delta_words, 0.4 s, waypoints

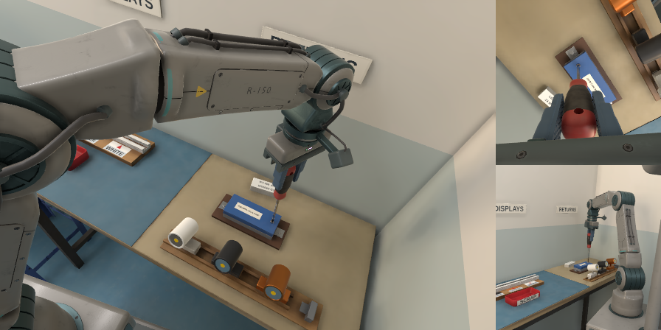R 125 406 346, 1 100 1, -82 1 -57, 32. Camera 1433, 9 73 68, 99 -12 0

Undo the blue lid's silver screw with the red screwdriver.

R left 1 down 2 near 1 tipnear 1 ccw 56 close 9
